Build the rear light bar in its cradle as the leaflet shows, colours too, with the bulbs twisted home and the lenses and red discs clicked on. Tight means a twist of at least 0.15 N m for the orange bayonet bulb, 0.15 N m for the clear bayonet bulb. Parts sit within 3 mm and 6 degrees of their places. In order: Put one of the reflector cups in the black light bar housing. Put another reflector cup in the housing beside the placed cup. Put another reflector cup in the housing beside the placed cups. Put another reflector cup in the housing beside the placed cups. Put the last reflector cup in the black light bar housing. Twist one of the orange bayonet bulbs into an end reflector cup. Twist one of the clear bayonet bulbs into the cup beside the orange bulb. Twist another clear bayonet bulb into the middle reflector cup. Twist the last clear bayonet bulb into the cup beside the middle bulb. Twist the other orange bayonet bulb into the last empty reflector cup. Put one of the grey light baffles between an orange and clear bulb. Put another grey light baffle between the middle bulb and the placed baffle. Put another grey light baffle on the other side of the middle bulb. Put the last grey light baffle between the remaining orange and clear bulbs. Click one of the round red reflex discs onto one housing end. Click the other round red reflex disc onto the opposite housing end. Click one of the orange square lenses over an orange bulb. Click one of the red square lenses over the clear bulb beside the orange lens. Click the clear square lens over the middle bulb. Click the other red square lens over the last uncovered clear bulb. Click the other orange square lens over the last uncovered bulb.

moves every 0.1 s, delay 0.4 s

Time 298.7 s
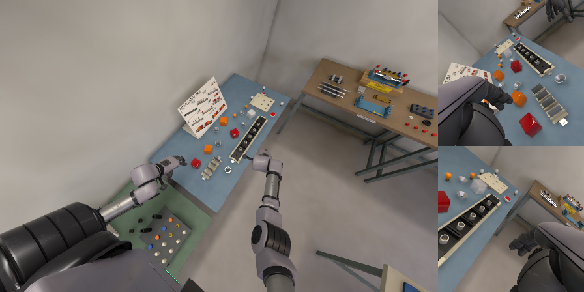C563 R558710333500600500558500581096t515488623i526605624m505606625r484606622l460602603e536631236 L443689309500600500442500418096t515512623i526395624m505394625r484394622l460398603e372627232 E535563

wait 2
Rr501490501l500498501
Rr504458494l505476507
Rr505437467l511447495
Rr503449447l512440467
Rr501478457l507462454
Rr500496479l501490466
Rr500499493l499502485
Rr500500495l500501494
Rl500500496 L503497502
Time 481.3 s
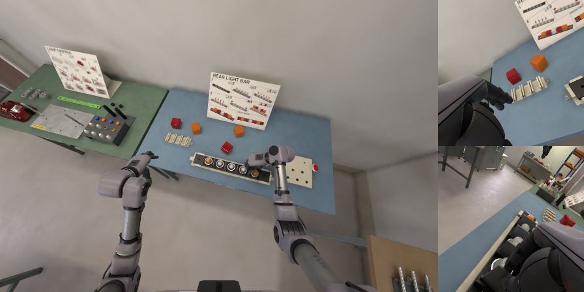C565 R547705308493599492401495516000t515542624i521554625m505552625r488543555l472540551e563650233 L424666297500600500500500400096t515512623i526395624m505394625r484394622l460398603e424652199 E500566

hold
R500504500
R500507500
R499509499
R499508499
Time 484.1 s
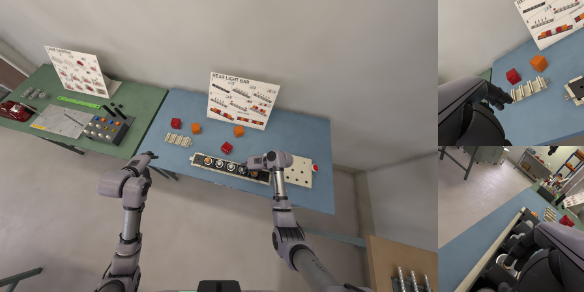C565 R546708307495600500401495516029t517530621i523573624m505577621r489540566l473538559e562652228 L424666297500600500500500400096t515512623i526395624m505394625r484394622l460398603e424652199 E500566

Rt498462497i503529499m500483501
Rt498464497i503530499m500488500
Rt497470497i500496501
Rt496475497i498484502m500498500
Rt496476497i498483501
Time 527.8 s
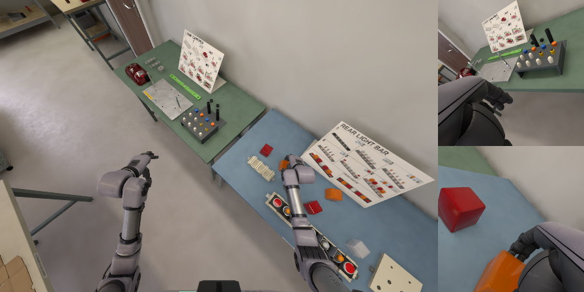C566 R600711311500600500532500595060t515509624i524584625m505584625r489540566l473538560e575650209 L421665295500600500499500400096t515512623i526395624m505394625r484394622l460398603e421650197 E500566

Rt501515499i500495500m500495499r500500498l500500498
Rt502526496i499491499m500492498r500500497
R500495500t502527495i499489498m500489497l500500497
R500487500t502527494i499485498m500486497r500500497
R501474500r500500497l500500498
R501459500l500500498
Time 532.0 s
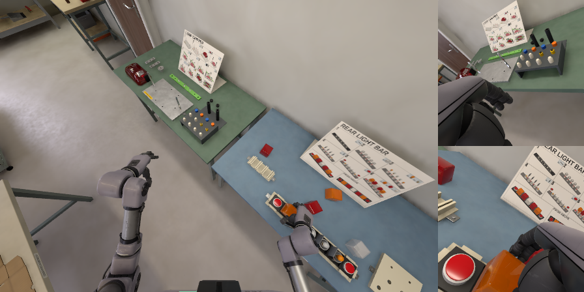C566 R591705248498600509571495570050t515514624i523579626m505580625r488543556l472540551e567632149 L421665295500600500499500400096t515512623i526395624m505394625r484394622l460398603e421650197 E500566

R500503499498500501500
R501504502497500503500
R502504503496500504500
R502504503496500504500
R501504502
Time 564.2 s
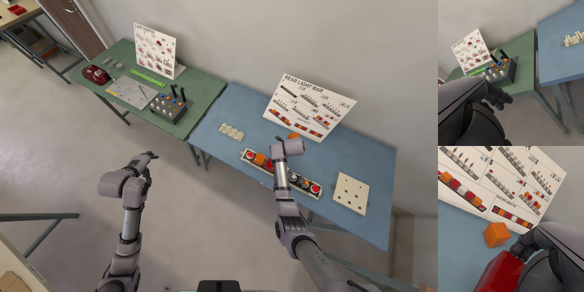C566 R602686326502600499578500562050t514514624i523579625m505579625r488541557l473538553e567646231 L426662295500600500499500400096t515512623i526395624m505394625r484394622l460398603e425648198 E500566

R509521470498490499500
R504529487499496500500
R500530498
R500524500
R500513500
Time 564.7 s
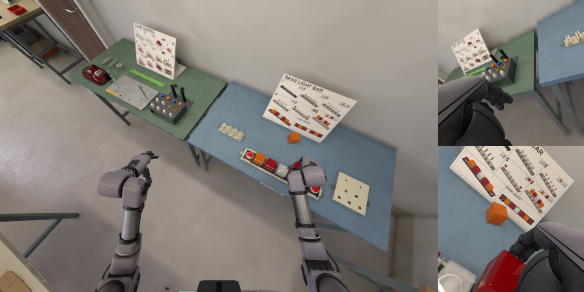C566 R610688299507600496554499584050t515514624i523579625m505579626r488542556l472539551e585646199 L426663295500600500499500400096t515512623i526395624m505394625r484394622l460398603e425648198 E500566

hold
hold
hold
R500501499
R501502499500499500500
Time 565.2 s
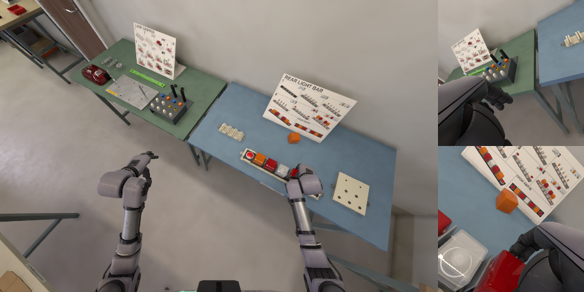C566 R611700295507600495551500586050t515514624i523579625m505579626r488542556l472539551e583647196 L426662295500600500499500400096t515512623i526395624m505394625r484394622l460398603e425648198 E500566

R501503499
R501503500
R501503500501500499500
R501502500
R500502499501500499500
R498501501502500499500
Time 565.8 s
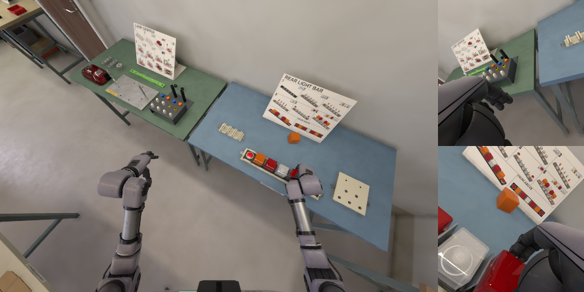C566 R611701295507600495551500586050t515514624i523579625m505579626r488542556l472539551e584646195 L426663295500600500499500400096t515512623i526395624m505394625r484394622l460398603e425648198 E500566

R497502501504500499500
R499503499506500500500
R501504497506500502500
R502504497505499504500
R501503498504499504500
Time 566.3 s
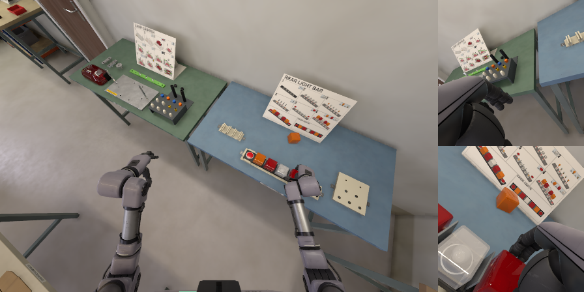C566 R611702295509600497551498586050t515514624i523579625m505579626r488542556l472539551e583647195 L426663295500600500499500400096t515512623i526395624m505394625r484394622l460398603e425648198 E500566

R500502497
R499502497500500502500
R500502500498500502500
R501504501496500502500
R502504503495500503500
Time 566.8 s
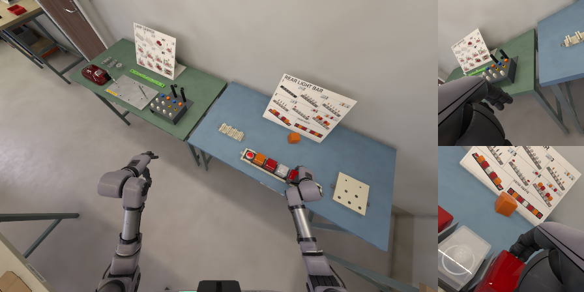C566 R612704294505600507550492586050t515514624i523579625m505579625r488542556l472539551e584646190 L426663295500600500499500400096t515512623i526395624m505394625r484394622l460398603e425648198 E500566

R502504503496500503500
R502505502
R501505501499500500500
R500505500
R500506500
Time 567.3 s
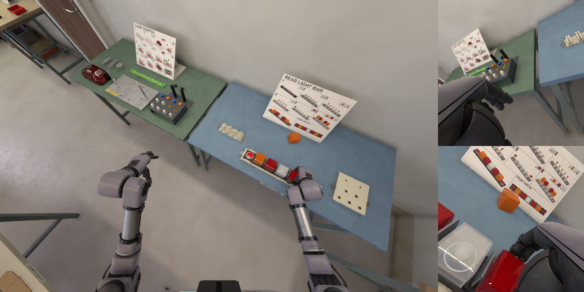C566 R612706294501600502551497586050t515514624i523579625m505579626r488542556l472539551e586645192 L426662295500600500499500400096t515512623i526395624m505394625r484394622l460398603e425648198 E500566

R500508499
R500509499
R500509499
R500500499
hold
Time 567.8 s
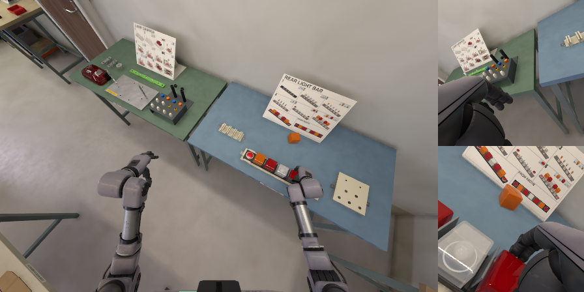C566 R612707295500600500551500586050t515513624i523578625m505578625r488542556l472539551e586646194 L426663295500600500499500400096t515512623i526395624m505394625r484394622l460398603e425648198 E500566

hold
Rt502528495i499488498r500501500l500501499
hold
hold
R500501499t501514498i500494499m500493498
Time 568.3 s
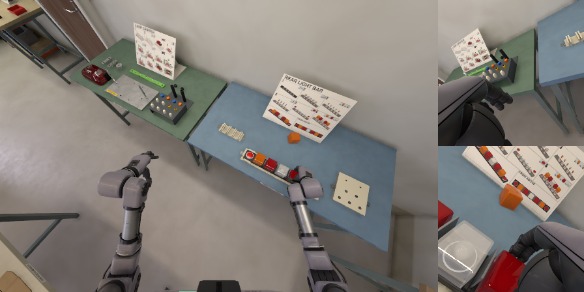C566 R612707295500600500551500586050t515513624i523578625m505578625r488542556l472539551e586646194 L426663295500600500499500400096t515512623i526395624m505394625r484394622l460398603e425648197 E500566

R500500499t500500499i500500501m500499500r500499500l500499501
Rt500499500i500501500m500501500
R500499499
Rt500500501i500500499m500501500
R500497499t500499500i500501500
R500489500t500496500i500504500m500504500
R500479500t500494499i501509500m500509499r500499505l500499504
R501466502500499500500t500495500r500499506
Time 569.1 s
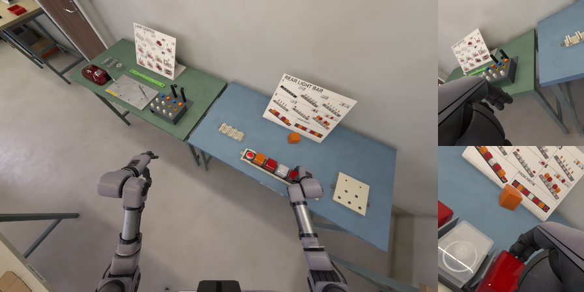C566 R612707295500600500551500586055t515511624i524580625m505580626r488542556l472539551e586646194 L426662295500600500499500400096t515512623i526395624m505394625r484394622l460398603e425648198 E500566

R503457506500498500500i500504500m500504500r500500507l500499505
R512466523500493500500r500499505l500499504
R520484539499488500500r500499504l500499504
R522503543499487500500t500501500
R519515537500488500500l500500501
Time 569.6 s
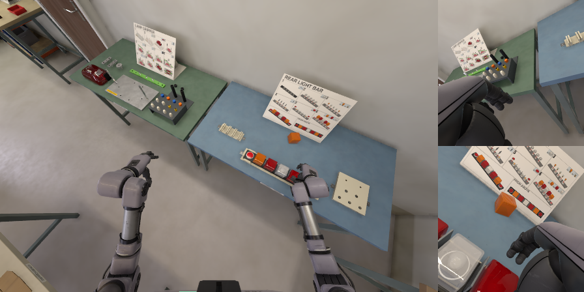C566 R612696295500600501550499587069t515505624i524589625m505589625r489541561l473538555e589644192 L426662295500600500499500400096t515512623i526395624m505394625r484394622l460398603e425648198 E500566

R510522520
R504522507501497500500
R500515500
hold
hold
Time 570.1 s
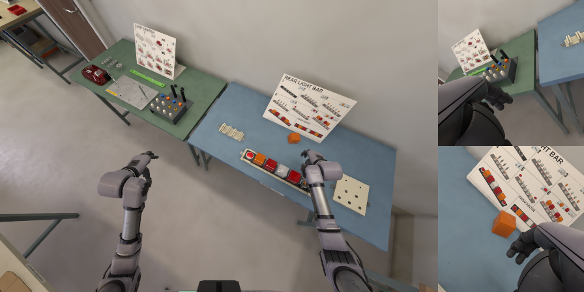C566 R622694313500600500532500595069t515505624i524589625m505589625r489540566l473537559e597641208 L426662295500600500499500400096t515512623i526395624m505394625r484394622l460398603e425648197 E500566

hold
hold
hold
B501497503
B505487511
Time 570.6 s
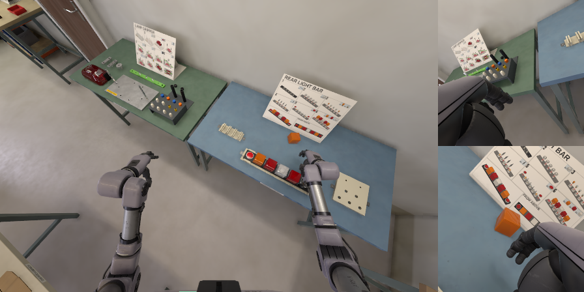C566 R622698313500600500531500595069t515505624i524589625m505589625r489540566l473537559e596642211 L426663295500600500499500400096t515512623i526395624m505394625r484394622l460398603e425648198 E500566

R501500500 B510473523
B515459535
R503498501 B519450544
B521445548
B521445548
B520448546
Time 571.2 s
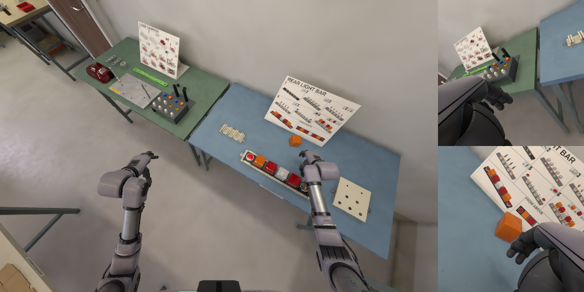C566 R622701317500600500529500596069t515505624i524589625m505589625r489540566l473537559e596644213 L426664295500600500502500400096t515512623i526395624m505394625r484394622l460398603e426650197 E500566

B517456538
B512467529
B507481516
hold
hold
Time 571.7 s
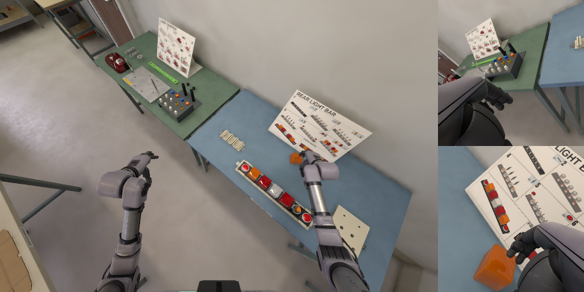C566 R620698317500600500528500596069t515505624i524589625m505589625r489540566l473537559e594641212 L424662292500600500503500400096t515512623i526395624m505394625r484394622l460398603e424647195 E500566

hold
hold
hold
hold
R499506501500499500500t500502500i500498500m500499500
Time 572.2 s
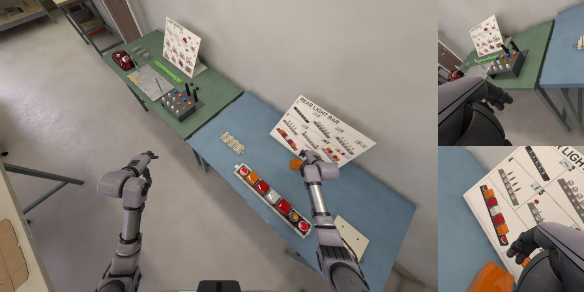C566 R618701315500600500530500595069t515505624i524589625m505589625r489540566l473537559e592645213 L421665296500600500500500400096t515512623i526395624m505394625r484394622l460398603e422651198 E500566

R499513502t500504500
R499519502t500508500i500496500m500496499r500500499l500500499
R499521501t500501500i500499500m500499500r500500501l500500501
R500518500t500498500m500499500
R500513500r500500501l500500501
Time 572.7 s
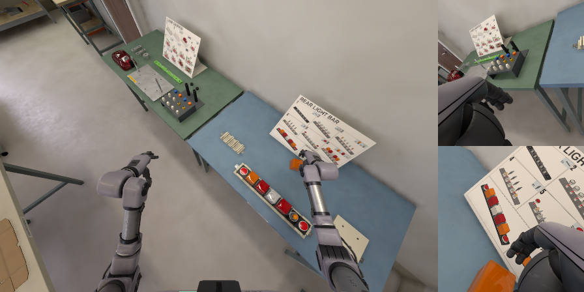C566 R618703316500600500530500596067t515506624i524588625m505588625r489540566l473537559e592645213 L422665296500600500500500400096t515512623i526395624m505394625r484394622l460398603e422651198 E500566

R500508500
hold
hold
hold
Rt500505500i500496500m500497500
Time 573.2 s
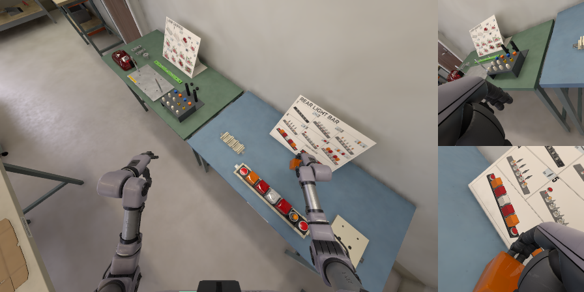C566 R618712316500600500529500596064t515508624i524586625m505586625r489540566l473537560e588646216 L422665296500600500500500400096t515512623i526395624m505394625r484394622l460398603e422651198 E500566

Rt500506500i499494500m500495500
Rt500506500m500495500
Rt500505500i499495500m500495500
Rt500499500i500499500m500495500
Rt500504500i500498500m500498500l500500499
Rt501515499i500494500m500495499r500500497l500500498
Rt502526496i499489499m500491498l500500497
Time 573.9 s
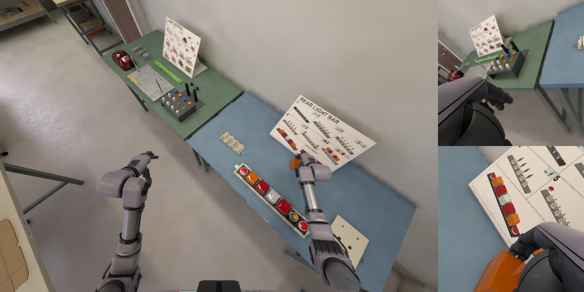C566 R618712316500600500530500596055t515512624i524581625m505582625r489540566l473537560e588646216 L422665296500600500500500400096t515512623i526395624m505394625r484394622l460398603e422651198 E500566

R500495500t502527495i499488498m500489497r500500497
R500487500t502527495i499485498m500486497r500500497l500500497
R500474500r500500497
R500459500r500500497l500500498
R499453495t502527494r500500497l500500498
R497455485499502500500
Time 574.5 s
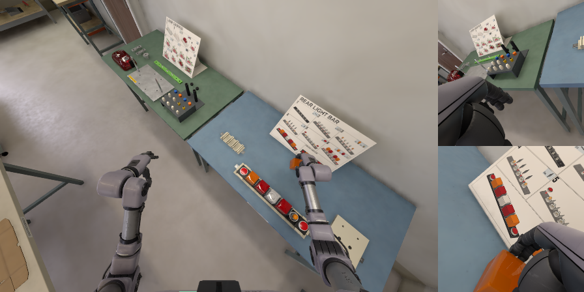C566 R617711316500600500530500596051t515515624i523580625m505580625r489540563l473537557e588646216 L422665296500600500500500400096t515512623i526395624m505394625r484394622l460398603e422650198 E500566

R492469471499506500500r500501497l500501498
R488486458499508499500
R486497449499510499500
R485501445499511499500r500501499l500501499
R486501446499510499500
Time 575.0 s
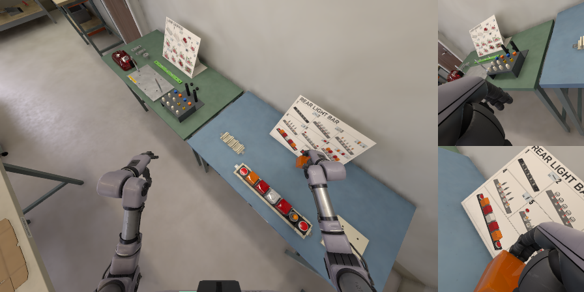C566 R617690312501600500532500595050t515514624i523579625m505580625r489540559l473537554e596643209 L422665296500600500500500400096t515512623i526395624m505394625r484394622l460398603e422650198 E500566

R485501446498510499500
R486501446498511499500r500502499l500501499
R486500448499511499500
R486500448498510498500
R486501447498510498500
